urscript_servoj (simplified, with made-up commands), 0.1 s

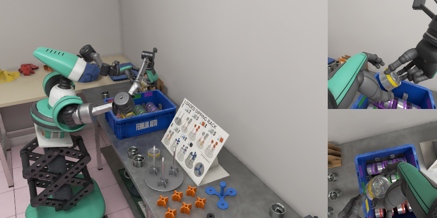R joints 120 29 -69 72 98 -102 95, 585 -65 280, -26 66 -70, 65 -42 -64, 60, tips 15 10 125, 24 84 125, 6 85 125, -10 42 56, -22 41 51. L joints 137 24 -92 117 51 -93 141, 540 -41 294, 64 -41 -65, -72 -61 -32, 74, tips 15 -2 124, 24 -91 126, 6 -92 126, -10 -40 66, -22 -39 60. Torso joints 144. Base. Camera -100 -1698 1059, 39 78 -49, 90 -44 1
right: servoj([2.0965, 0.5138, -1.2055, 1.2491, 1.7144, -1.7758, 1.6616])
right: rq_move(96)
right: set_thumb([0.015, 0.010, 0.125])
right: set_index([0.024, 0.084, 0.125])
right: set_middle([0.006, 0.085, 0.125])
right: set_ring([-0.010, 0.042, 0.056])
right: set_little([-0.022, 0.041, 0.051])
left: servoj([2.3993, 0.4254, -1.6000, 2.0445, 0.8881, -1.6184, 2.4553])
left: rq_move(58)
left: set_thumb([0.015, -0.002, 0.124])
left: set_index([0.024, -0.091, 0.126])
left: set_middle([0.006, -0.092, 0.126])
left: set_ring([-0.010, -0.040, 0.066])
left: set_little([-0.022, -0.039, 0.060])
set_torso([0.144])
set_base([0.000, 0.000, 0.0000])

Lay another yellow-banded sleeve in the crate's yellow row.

right: servoj([2.0952, 0.5135, -1.2059, 1.2466, 1.7153, -1.7762, 1.6602])
right: rq_move(135)
right: set_thumb([0.016, 0.028, 0.123])
right: set_index([0.023, 0.074, 0.125])
right: set_middle([0.006, 0.076, 0.124])
right: set_little([-0.021, 0.041, 0.051])
left: servoj([2.3863, 0.4172, -1.6385, 2.0201, 0.8561, -1.5827, 2.4660])
left: set_little([-0.021, -0.040, 0.059])
set_torso([0.145])
set_base([0.000, 0.000, 0.0002])
